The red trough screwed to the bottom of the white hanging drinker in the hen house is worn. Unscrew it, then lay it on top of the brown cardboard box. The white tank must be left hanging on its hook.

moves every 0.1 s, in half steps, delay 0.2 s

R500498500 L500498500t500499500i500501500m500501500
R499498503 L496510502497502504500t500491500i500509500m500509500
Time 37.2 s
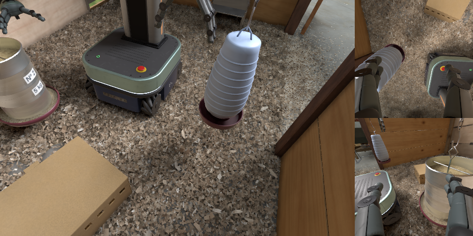C549 R347602460564521426424503435126t500425646i512574647m488574647e354527524 L510560379500600500407500537126t500575645i512426647m488426647e571496429

L492526502494504510500t500488500i500512500m500512500
R499498507 L488546502491504518500t500489500i500511500m500511500
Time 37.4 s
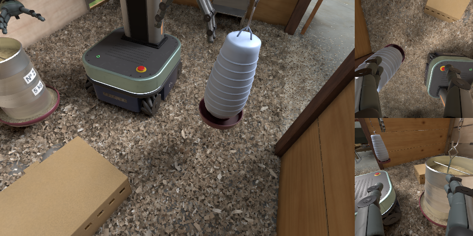C549 R347602460564521426424503435126t500425646i512574647m488574647e354527524 L510560379500600500407500537126t500574646i512427647m488427647e571496429

R497498508501502497500 L480560501487506523500t500492500i500511500m500511500
R497498511 L477570503484506529500t500493500i500511500m500511500
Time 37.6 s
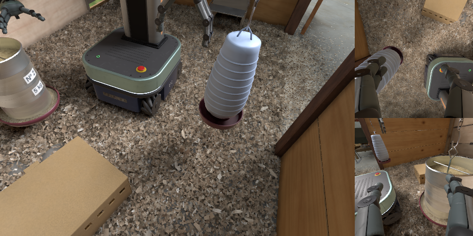C549 R347602460564521426424503435126t500425646i512574647m488574647e354527524 L508564379496600498408497539112t500565646i512436647m488436647e572496430

R497498511502502499500 L478572505481502533500t500494500i500511500m500511500
R497498511502502499500 L480570506478496536500t500494500i500511500m500511500
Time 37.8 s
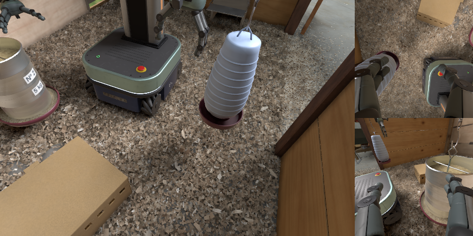C549 R347602461564521426424504436126t500425646i512574647m488574647e354527524 L506571379486599493409490541101t500560646i512442647m488442647e572496433

R497498511501502497500 L483566507479488538500t500494500i500511500m500511500
R497498511501502497500 L489564508479476542500t500493500i500511500m500511500
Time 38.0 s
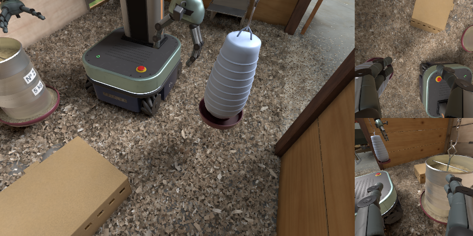C549 R346602462563521426423505436126t500425646i512574647m488574647e354527525 L503579379474596487411482542090t500556646i512449647m488449647e573498438

R497498511 L491558509481464546500t500492500i500511500m500511500
R497498511502502499500 L498554513484450547500t500491500i500512500m500512500
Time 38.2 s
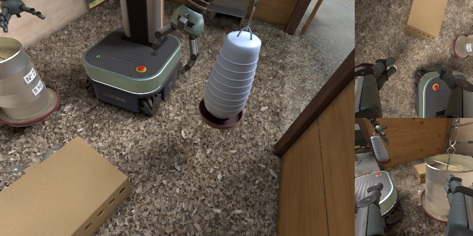C549 R346602463563521425423506437126t500425646i512574647m488574647e354527525 L501586380461590478412472539080t500553646i512456647m488456647e572500445

R497496511 L503550514488438547500t500491500i500505500m500505500
R497496511501502497500 L508544516493430547500t500491500i500505500m500505500
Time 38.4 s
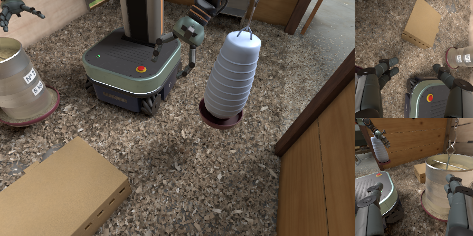C549 R346602465563521425423506437126t500425646i512574647m488574647e354526525 L500592381451580467413459528069t500548646i512462647m488462647e571504453

R497498508 L510534515497430542500t500490500
R497498508 L509528513500430538500t500497499i500505499m500505499
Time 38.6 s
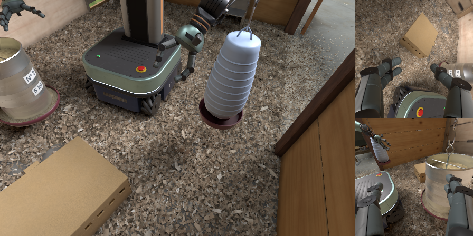C549 R345601466562521425422507438126t500425646i512574647m488574647e354526526 L501597382447570452418444509059t500542646i512466647m488466647e566509463

R497496508 L510524511503426537500t500498500i500501500m500501500
R496496509 L510522511503426537500t500496499i500502499m500502499
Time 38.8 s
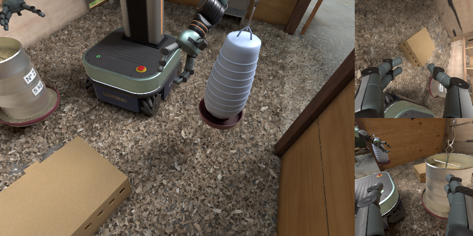C549 R345601467562520424422508438126t500425646i512574647m488574647e353526526 L502600383452562439427432489051t500537646i512468647m488468647e560514473

R497496506 L508516507504436529500t500488498i500507499m500507499
R497496506 L507514505506444524500t500499500i500499500m500499500
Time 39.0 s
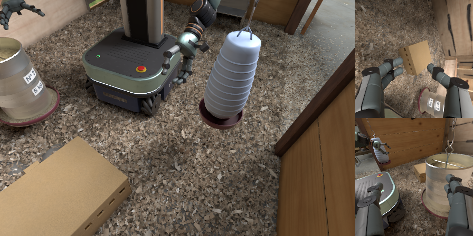C549 R345601468562520424422508438126t500425646i512574647m488574647e353525527 L503603384462557427444423469050t500537646i512470647m488470647e553518480

R496494505 L509514504507440526500t500500501
R495492503499498503500 L510512502508430528500
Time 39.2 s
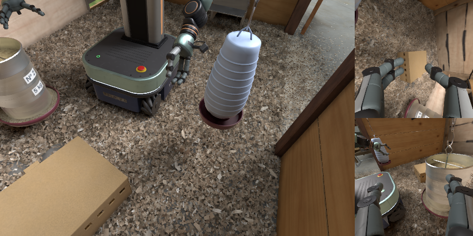C549 R344601468562520424422508438126t500425646i512574647m488574647e353525527 L504604384474555421460419457040t500530645i512473646m488473646e546520485

R496492502497496504500 L510512497509422527500
R497492499496496505500 L508512494514420522500
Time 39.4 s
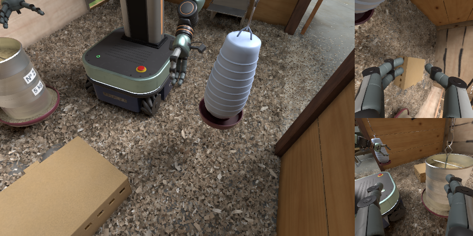C549 R344600469562521424422508438126t500425646i512574647m488574647e353525527 L506606385487555418479417448045t500532646i512470646m488470646e539523489

R496490497496496505500 L508510494518424518500
R496488497496496502500 L505508493523430510500
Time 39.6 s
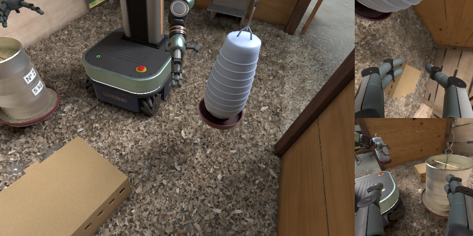C549 R343599469563521425423505436126t500425646i512574647m488574647e352524528 L507608384510560420508420441046t500532646i512469646m488469646e527528491

R496490502496496502500 L505504493527440504500
R495490503 L506500495530450498500
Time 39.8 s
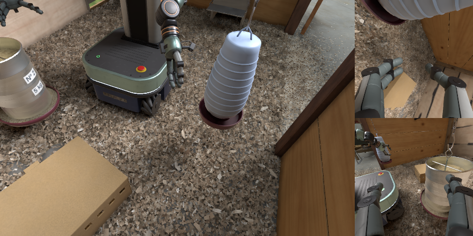C549 R343598469564520426424503435126t500425646i512574647m488574647e351524528 L508609384527567431528425440046t500532646i512469646m488469646e519531489

R495490503496498502500 L507498496535458493500
R495490503496498502500 L509496500538464491500
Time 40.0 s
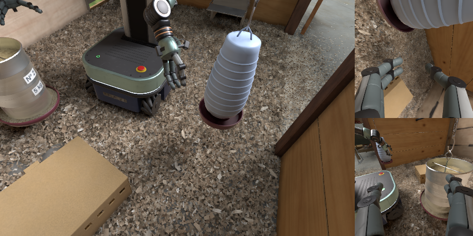C549 R342598469565520426425502434126t500425646i512574647m488574647e351524528 L509609383536572441537430439046t500532646i512469646m488469646e516533486

R496490502497496504500 L510494502544466488500
R496488502497496504500 L513492504547470487500
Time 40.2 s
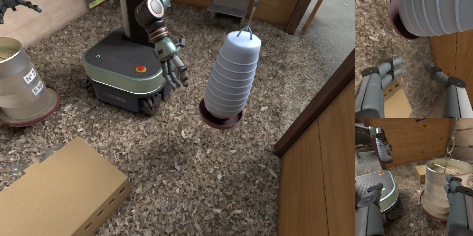C549 R341596469565519427425501434126t500425646i512574647m488574647e350523528 L510609384548578461546439435046t500532646i512469646m488469646e510538477

R497488499497496504500 L518490504550472487500
R496490497495496503500 L524490508551476489500
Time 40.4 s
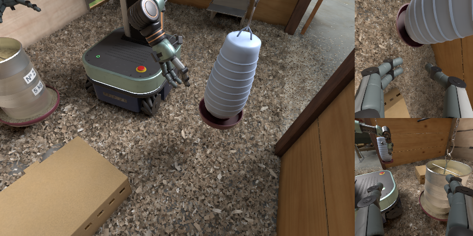C549 R341596470566520427426499433126t500425646i512574647m488574647e350523528 L511608384554581475550446432046t500532646i512469646m488469646e509539472

R497490499495496503500 L524488508552478491500
R496490502 L522486507547480496500
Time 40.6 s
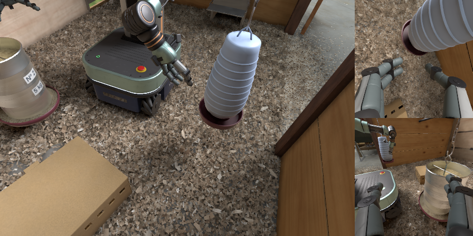C549 R341595469567520428427498432126t500425646i512574647m488574647e350522529 L513607385559581495554456428046t500532646i512469646m488469646e507541463

R497492504499498503500 L521484505539482498500
R498494501 L516486505529488499500
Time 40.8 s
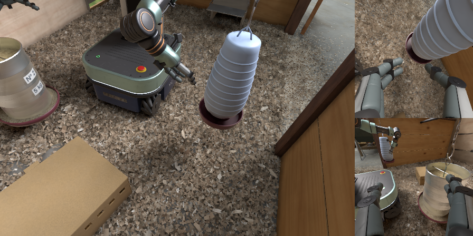C549 R340594469567519429428496431126t500425646i512574647m488574647e349522528 L515606387561578514558468425046t500532646i512469646m488469646e508542452

R498496501 L511488503520492499500
hold
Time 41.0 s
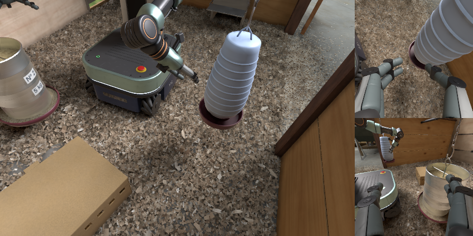C549 R340593470568519429428495430126t500425646i512574647m488574647e349521529 L517605387560574528563478425046t500532646i512469646m488469646e509542445

R501498502498500501500
hold
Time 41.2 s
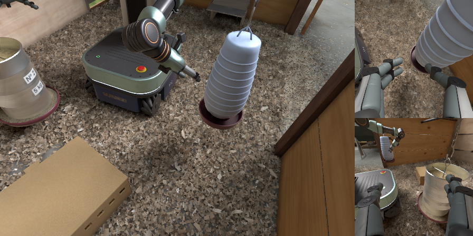C549 R340593470568520429428495430126t500425646i512574647m488574647e348521529 L518603388560572534564482425046t500532646i512469646m488469646e509541441

hold
hold
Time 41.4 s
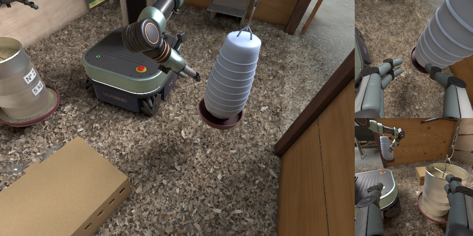C549 R340593470568519429428494430126t500425646i512574647m488574647e348521529 L518603388560572534564482425046t500532646i512469646m488469646e509541440

hold
R503496501
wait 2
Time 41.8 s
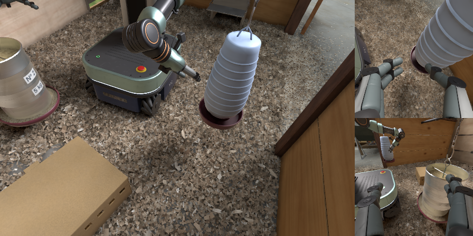C549 R340593470568519429428495430126t500425646i512574647m488574647e348521529 L518604388560572534564482425046t500532646i512469646m488469646e509541440

hold
R500500500 L500502500
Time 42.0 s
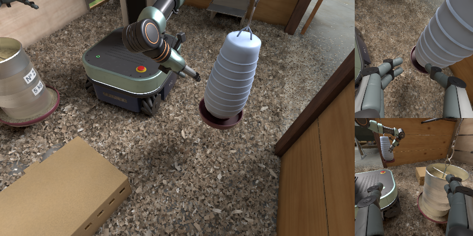C549 R340593470568519429428495430126t500425646i512574647m488574647e348521529 L518604388560572534564482425046t500532646i512469646m488469646e509541440

R500508500e499512498 L500510500e499510498
R501522502e500526500 L502524499e502526499
R501538502e499540498 L503538501e502538499
